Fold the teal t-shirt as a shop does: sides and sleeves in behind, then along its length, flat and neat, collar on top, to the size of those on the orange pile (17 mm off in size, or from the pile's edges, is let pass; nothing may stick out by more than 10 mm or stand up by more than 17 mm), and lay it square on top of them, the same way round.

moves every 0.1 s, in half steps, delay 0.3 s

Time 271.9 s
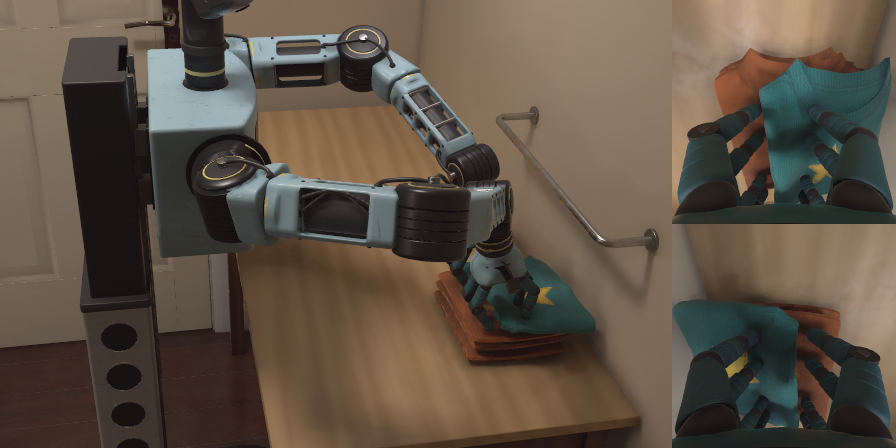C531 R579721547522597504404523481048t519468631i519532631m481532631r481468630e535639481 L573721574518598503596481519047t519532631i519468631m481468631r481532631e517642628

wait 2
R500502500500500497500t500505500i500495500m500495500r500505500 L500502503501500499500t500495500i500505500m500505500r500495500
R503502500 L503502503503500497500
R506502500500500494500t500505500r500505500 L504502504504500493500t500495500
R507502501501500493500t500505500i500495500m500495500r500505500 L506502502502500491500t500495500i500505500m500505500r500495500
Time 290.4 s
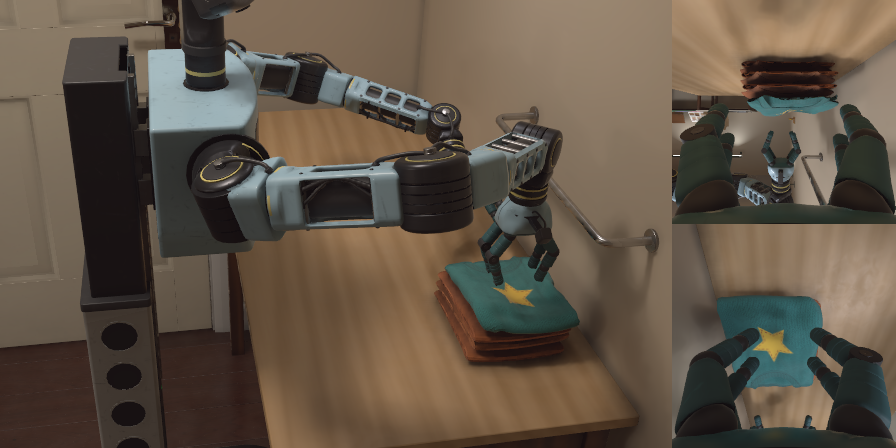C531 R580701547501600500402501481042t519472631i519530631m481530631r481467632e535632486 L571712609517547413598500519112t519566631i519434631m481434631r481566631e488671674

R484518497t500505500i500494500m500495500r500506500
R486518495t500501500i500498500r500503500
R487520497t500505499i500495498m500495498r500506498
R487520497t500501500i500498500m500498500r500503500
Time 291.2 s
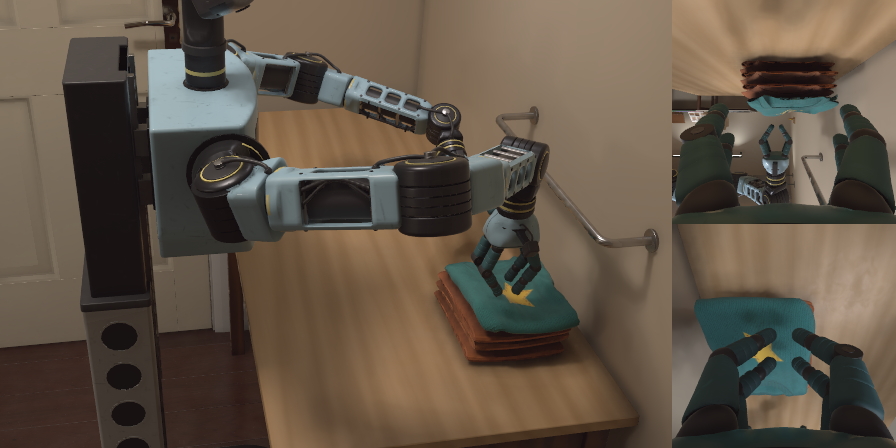C531 R576706547501600500402500481014t519485631i519515631m481516631r481484631e535633484 L571712609517547413598500519112t519566631i519434631m481434631r481566631e488671674

R491522498
R491522498
R494522498
R494522498
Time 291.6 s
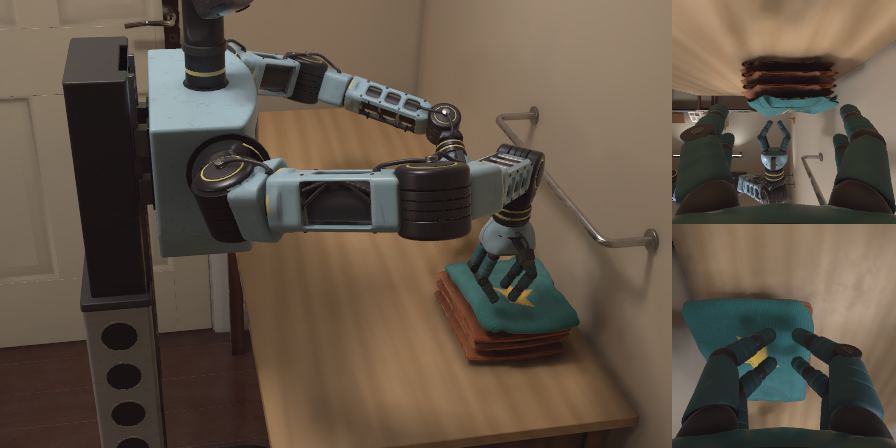C531 R575710546500600500402500481016t519484631i519516631m481516631r481484631e535634484 L571712609517547413598500519112t519566631i519434631m481434631r481566631e488671674

R496524499
R496522499
R499522499
R499520499500500500500
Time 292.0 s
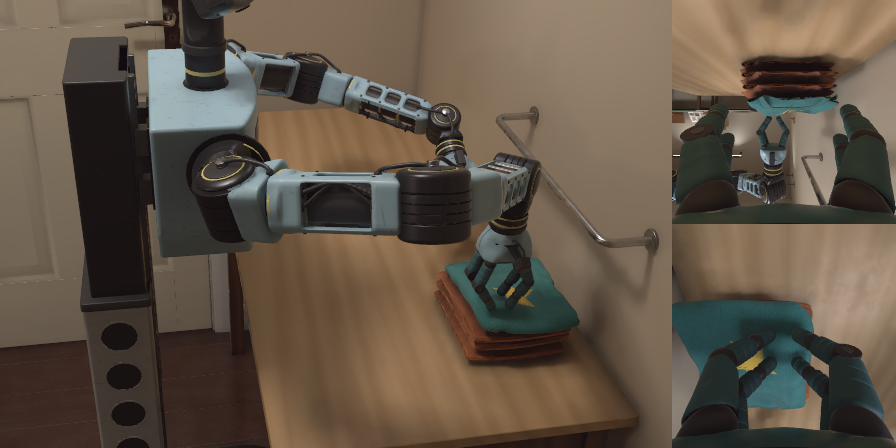C531 R574714546500600500402500481016t519484631i519516631m481516631r481484631e535635484 L571712609517547413598500519112t519566631i519434631m481434631r481566631e488671674

R499518499
R499514499
R499512499
hold
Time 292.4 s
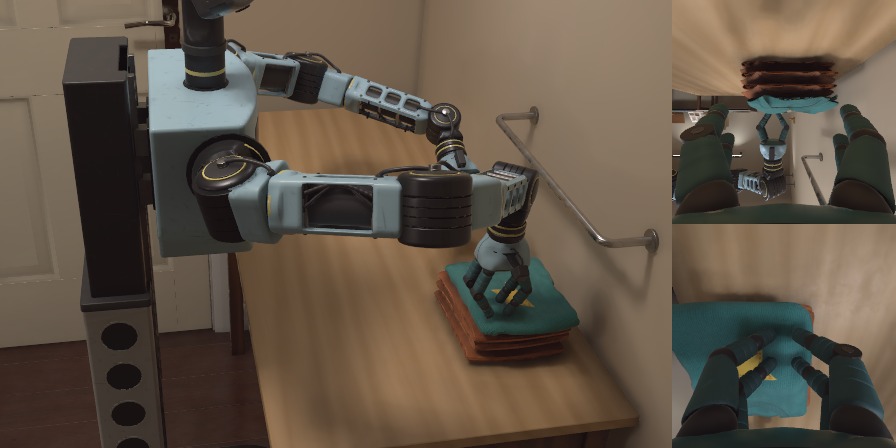C531 R574717546500600499402500481016t519484631i519516631m481516631r481484631e536637485 L571712609517547413598500519112t519566631i519434631m481434631r481566631e488671674

R497506500
Rr500499500
hold
hold
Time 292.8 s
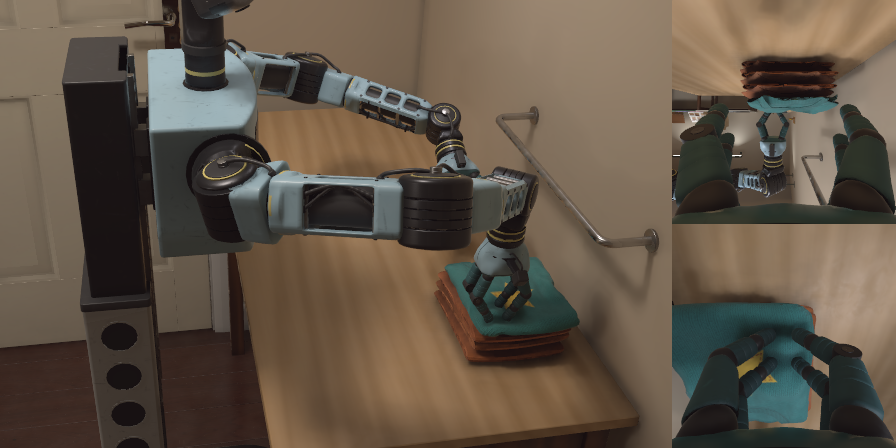C531 R574719546500600499402500481016t519484631i519516631m481516631r481485631e536638485 L570712609517547413598500519112t519566631i519434631m481434631r481566631e488671674

Rt500499500i500501500m500501500
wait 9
R499502499
hold
R499504499
R499504499
R499504499
R499504499
hold
R499506499
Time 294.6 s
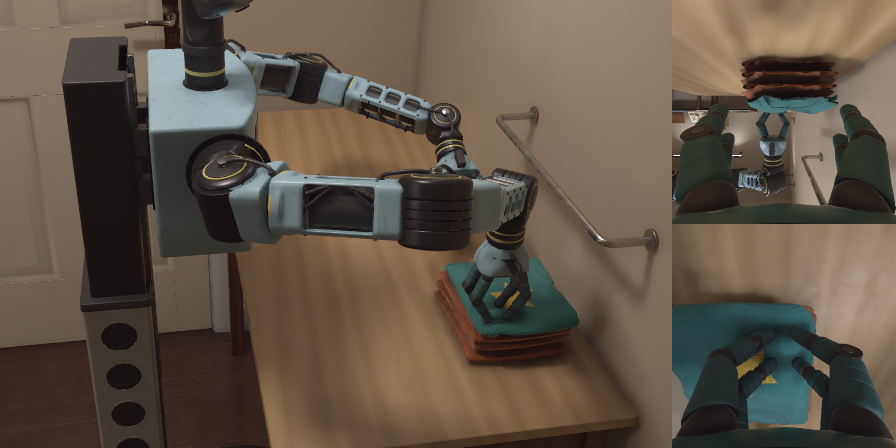C531 R574719546500600500402500481017t519483631i519516631m481516631r481485631e536638485 L570712609517547413598500519112t519566631i519434631m481434631r481566631e488671674

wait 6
R497506500
hold
hold
R499504499
hold
hold
R499506499
hold
hold
hold
hold
R497500500
R497494500
R497486500
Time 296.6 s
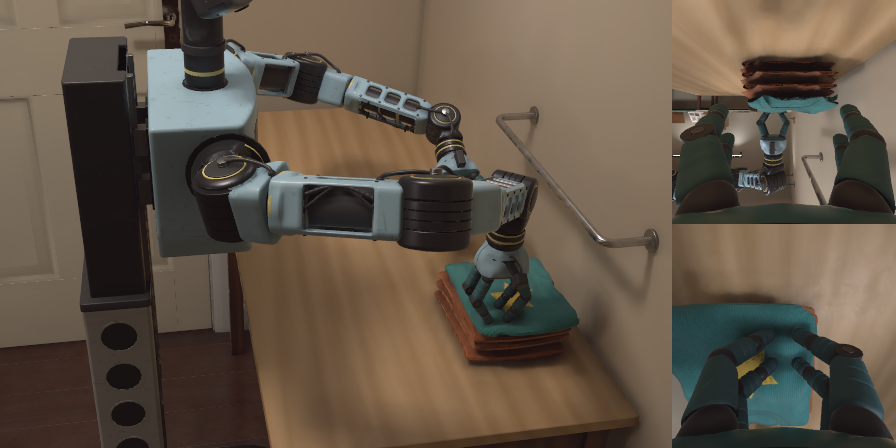C531 R575720546500600500402500481017t519483631i519516631m481516631r481486630e536638485 L570712609517547413598500519112t519566631i519434631m481434631r481566631e488671674

R497480500
R499472499
R499468499
R499468499
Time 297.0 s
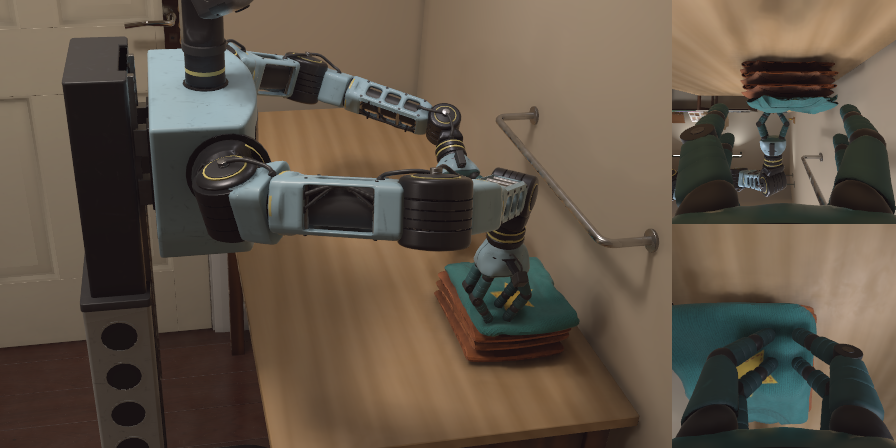C531 R575718546500600500402500481017t519483631i519516631m481517631r481485631e536637485 L571712609517547413598500519112t519566631i519434631m481434631r481566631e488671674

R497468500
R497468500
R497468500
R497474500
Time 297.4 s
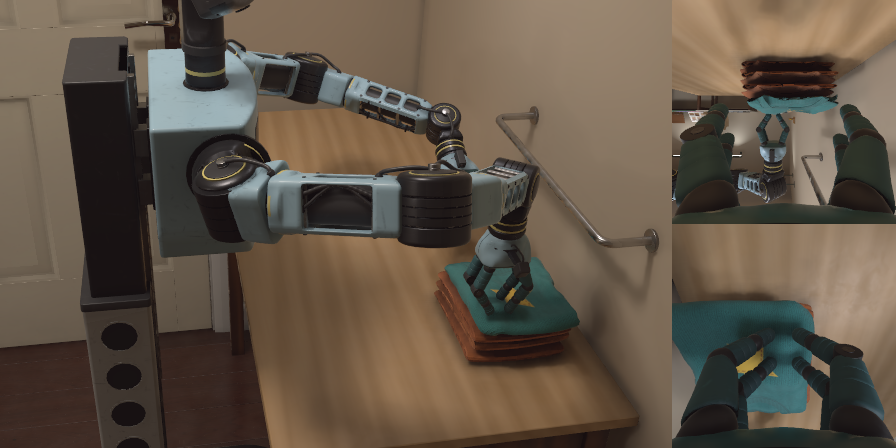C531 R575713546500600500402500481017t519483631i519516631m481517631r481484631e535636484 L571712609517547413598500519112t519566631i519434631m481434631r481566631e488671674

hold
hold
hold
hold
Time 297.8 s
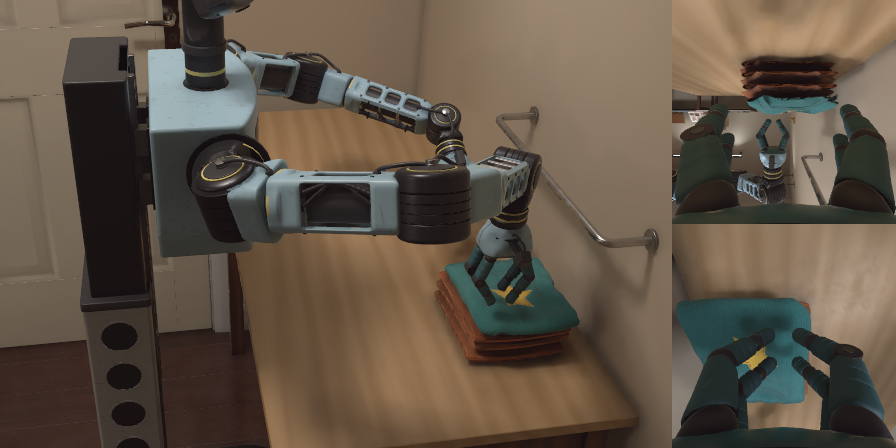C531 R574709546500600500402500481017t519483631i519516631m481517631r481484631e535634484 L571712609517547413598500519112t519566631i519434631m481434631r481566631e488671674

R499496499
R499494499
R499492499
R499492499
R499492499
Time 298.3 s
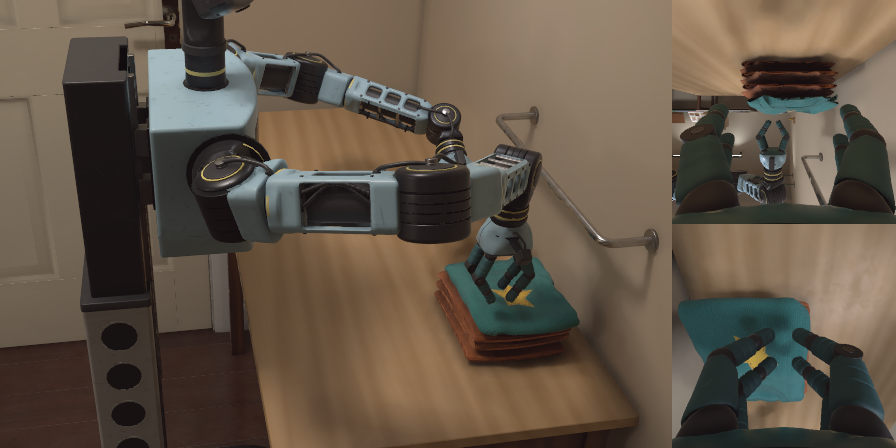C531 R574709546500600499402500481017t519483631i519516631m481517631r481484631e535634483 L571712609517547413598500519112t519566631i519434631m481434631r481566631e488671674

hold
R497494497
hold
hold
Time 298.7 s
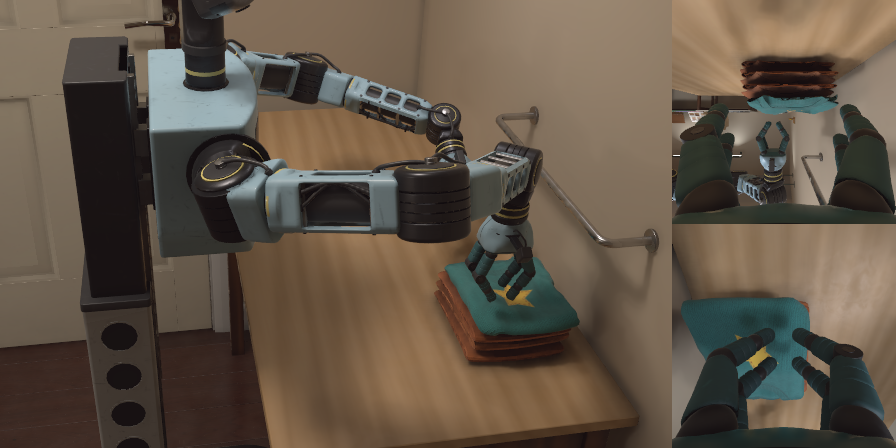C531 R575708546500600499402500481017t519483631i519516631m481517631r481484631e535633483 L571712609517547413598500519112t519566631i519434631m481434631r481566631e488671674

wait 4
R499500499
hold
hold
R497500503
R496500510
R494500522501500501500
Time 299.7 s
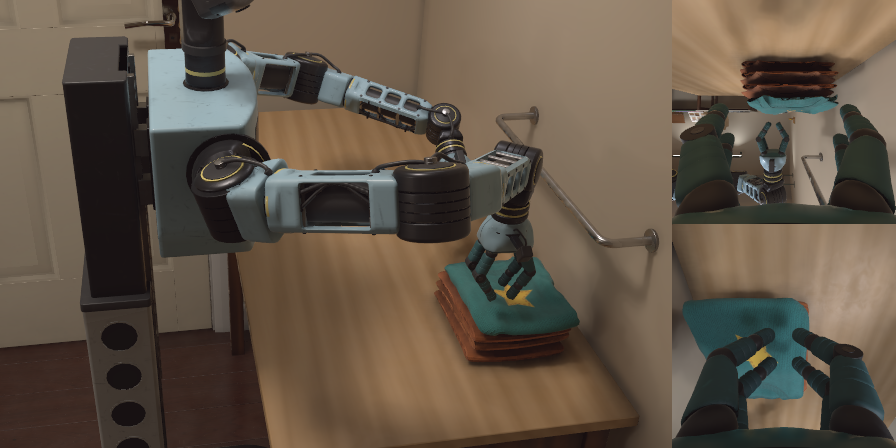C531 R574707546500600499402500481017t519483631i519516631m481517631r481484631e535633483 L571712609517547413598500519112t519566631i519434631m481434631r481566631e488671674

R492502530
R491506535
R489508536501500499500
R488510538
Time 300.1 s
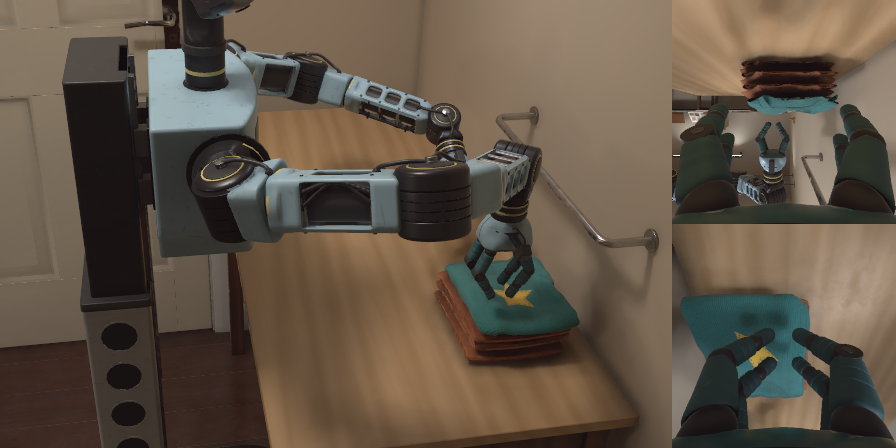C531 R574708549500600500402500481017t519483631i519516631m481517631r481484631e535634485 L571712609517547413598500519112t519566631i519434631m481434631r481566631e488671674

R488512538
R488516538
R489522536
R490526529
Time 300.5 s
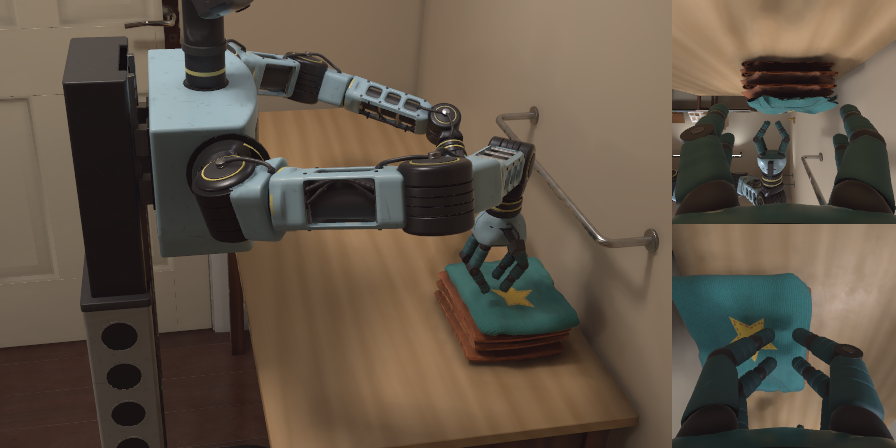C531 R572710555500600500402500481017t519483631i519516631m481517631r481484631e537634489 L571712609517547413598500519112t519566631i519434631m481434631r481566631e488671674

R493530520
R494534513
R496534504
R497530500
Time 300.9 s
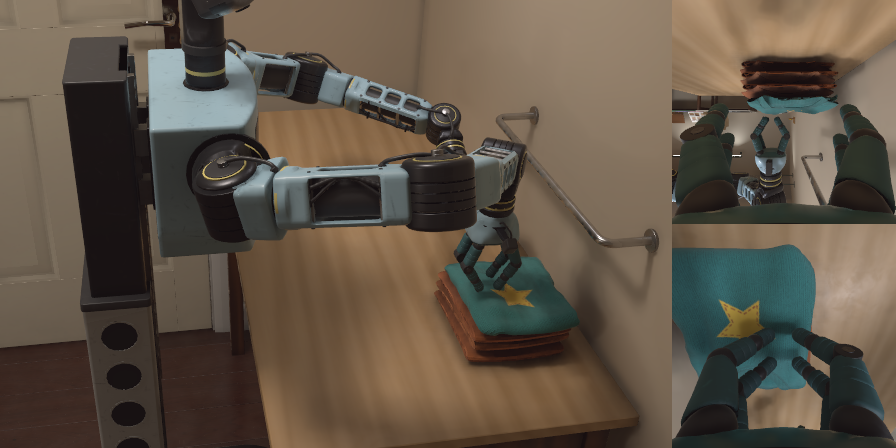C531 R571713560500600500402500481017t519483631i519516631m481517631r481484631e538636494 L571712609517547413598500519112t519566631i519434631m481434631r481566631e488671674

R499524499
R499516499
hold
hold
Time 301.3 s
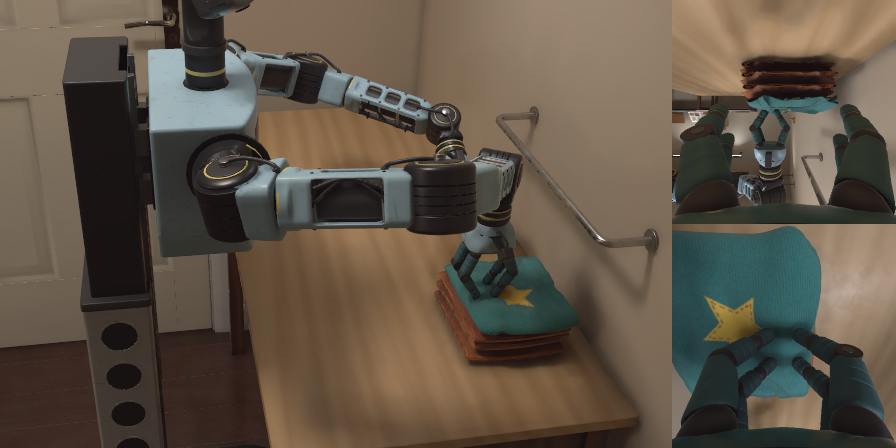C531 R571718560500600500402500481017t519483631i519516631m481517631r481484631e539638495 L571712609517547413598500519112t519566631i519434631m481434631r481566631e488671674

hold
hold
hold
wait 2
R499504499
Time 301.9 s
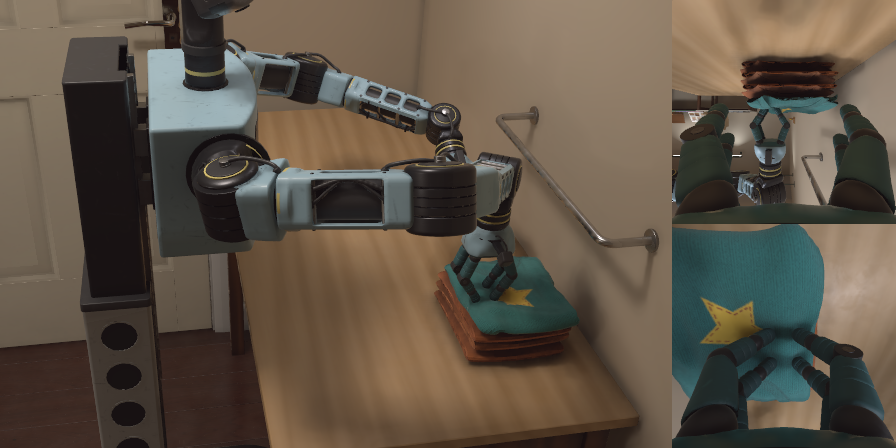C531 R571719560500600500402500481017t519483631i519516631m481517631r481484631e539639495 L570712609517547413598500519112t519566631i519434631m481434631r481566631e488671674

R499506499
hold
hold
R497506497
hold
hold
R499506499
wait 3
R497508497
hold
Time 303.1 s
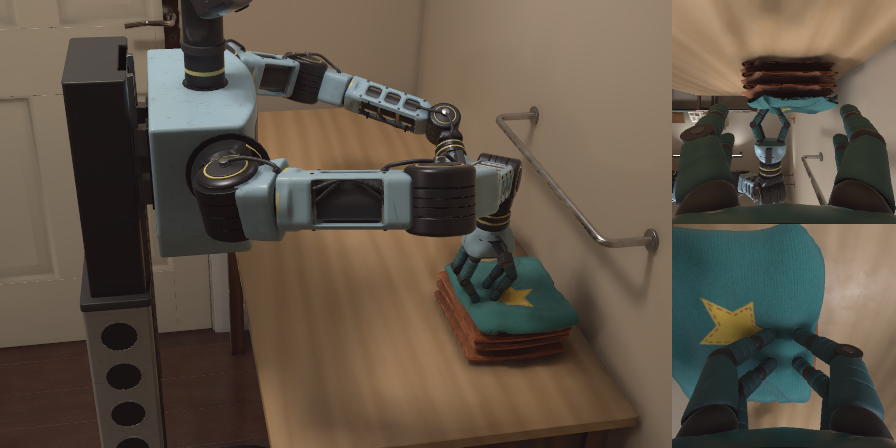C531 R571720560501600500402501481016t519484631i519516631m481517631r481485631e539639495 L570712609517547413598500519112t519566631i519434631m481434631r481566631e488671674

R496506499
hold
R499506499
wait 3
R496502499
R496494499500500503500
R496486499
R497478497
R497470497
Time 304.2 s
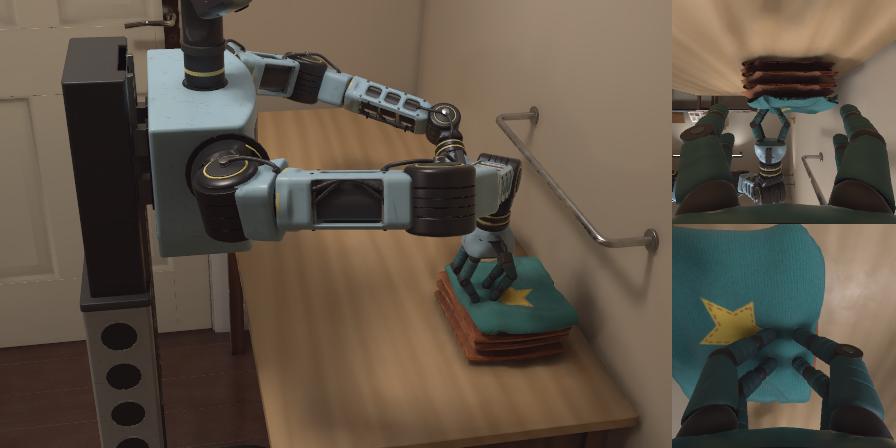C531 R571719560501600500402501481016t519484631i519516631m481517631r481484631e539639495 L570712609517547413598500519112t519566631i519434631m481434631r481566631e488671674

R499468499
R504470501
R511476502501498496500
R523482504502500491500
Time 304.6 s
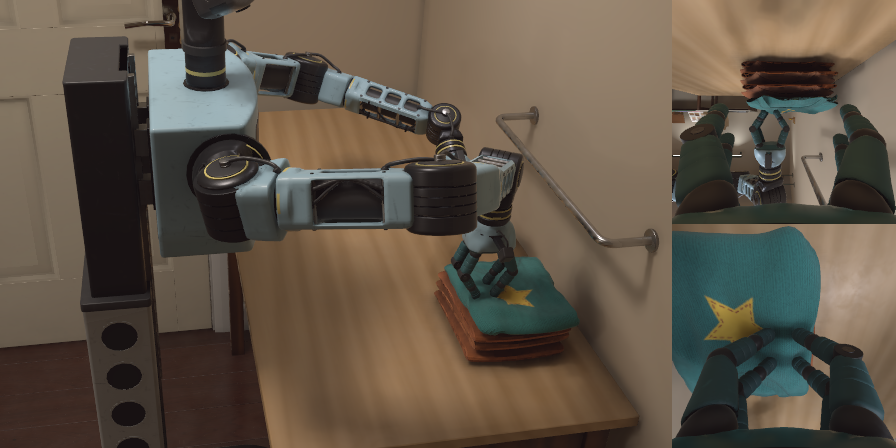C531 R571715560500600500402500481017t519483631i519516631m481517631r481484631e539637494 L571712609517547413598500519112t519566631i519434631m481434631r481566631e488671674

R533486505502500486500
R534490506502500486500
R524494503
hold
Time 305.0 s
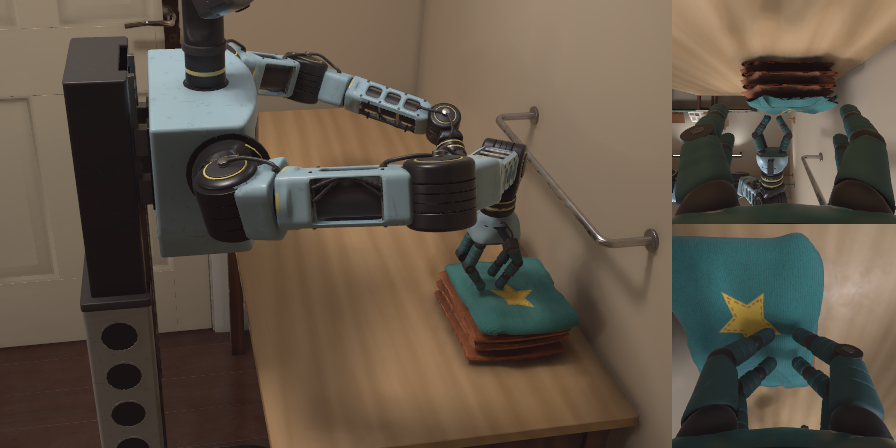C531 R575712561504600501402504481017t519483631i519516631m481517631r481484631e538636495 L571712609517547413598500519112t519566631i519434631m481434631r481566631e488671674

hold
hold
R510492501501500493500
R521488503502500489500
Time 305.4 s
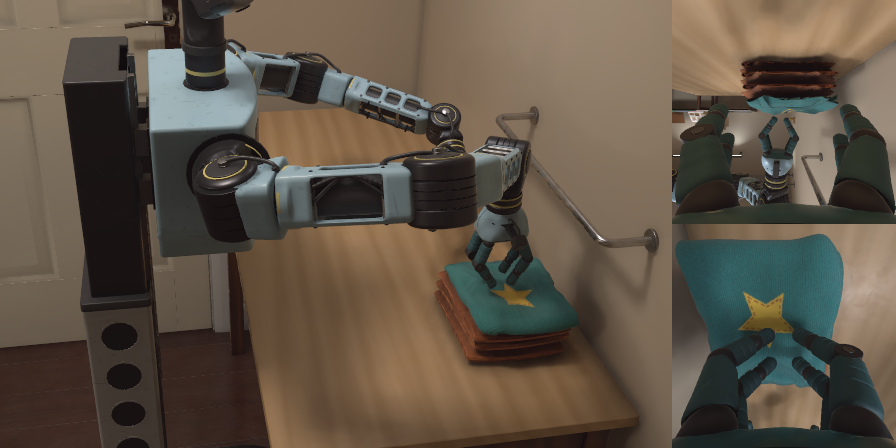C531 R578712562507600502402507481017t519483631i519516631m481517631r481484631e538636495 L571712609517547413598500519112t519566631i519434631m481434631r481566631e488671674

R533488505502500486500
R539492508503500484500
R542496507503500484500
R544502507505500483500
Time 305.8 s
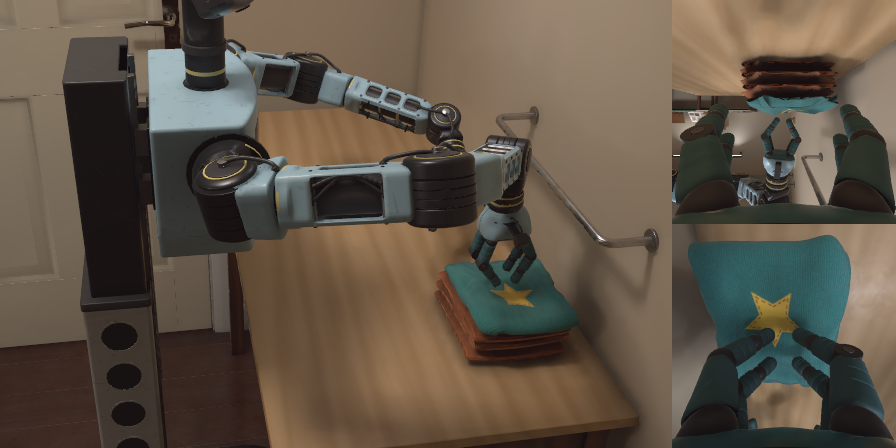C531 R581710562512599502403513481017t519483631i519516631m481517631r481484631e538636496 L571712609517547413598500519112t519566631i519434631m481434631r481566631e488671674

R544506507503500484500
R544508507503500484500
R542510507502500486500
R536514505503500487500
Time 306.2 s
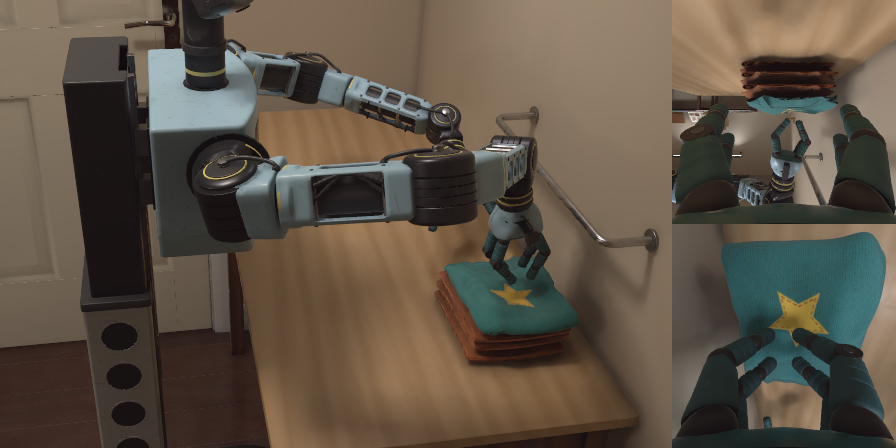C531 R588711564520598504404520481017t519483631i519516631m481517631r481484631e539636498 L571712609517547413598500519112t519566631i519434631m481434631r481566631e488671674

R527518505
R520522502
R513526501
R507528501
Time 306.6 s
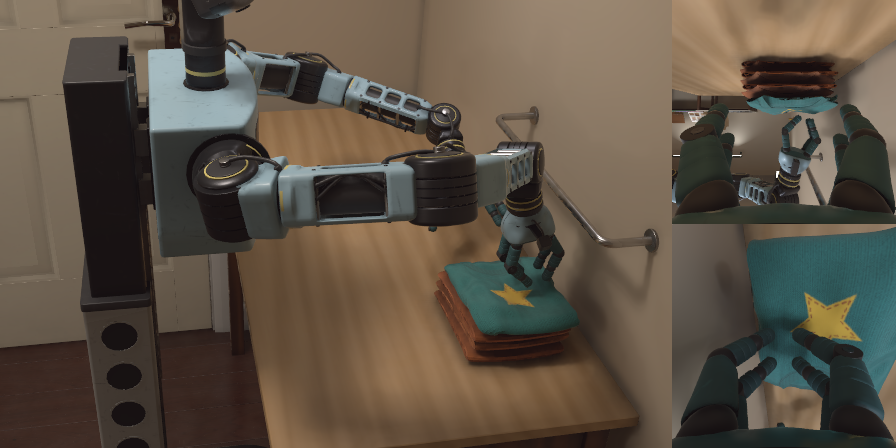C531 R595713565526596506405527481017t519483631i519516631m481517631r481484631e539638500 L571712609517547413598500519112t519566631i519434631m481434631r481566631e488671674

R504524501
R500520500
R499514499
hold
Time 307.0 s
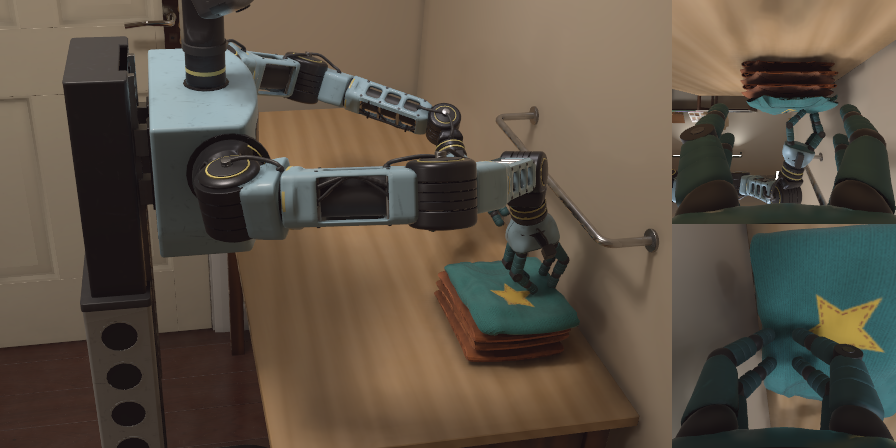C531 R596717565526596506406527481017t519483631i519516631m481517631r481484631e540641502 L571712609517547413598500519112t519566631i519434631m481434631r481566631e488671674

hold
hold
hold
hold
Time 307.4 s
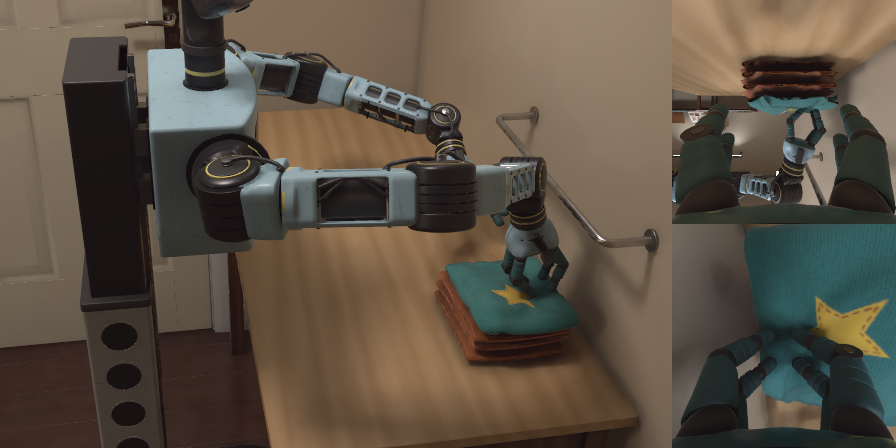C531 R596719565527596506406527481017t519483631i519516631m481516631r481484631e540642502 L570712609517547413598500519112t519566631i519434631m481434631r481566631e488671674

R500504497
hold
R501506499
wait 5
R500506497
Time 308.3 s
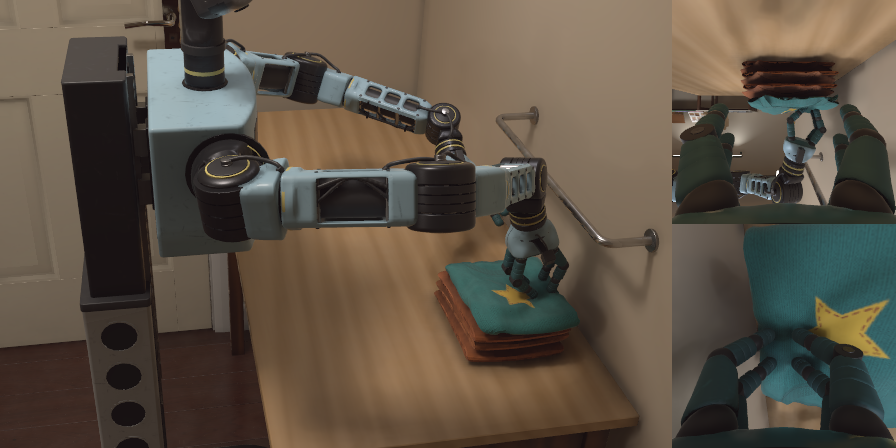C531 R596719565527596506406527481017t519483631i519516630m481516631r481484631e540642502 L570712609517547413598500519112t519566631i519434631m481434631r481566631e488671674

hold
hold
hold
R501506499
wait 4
R499500499499502499500
R497494497
R494486498
R494478498
R493472496
R494470495
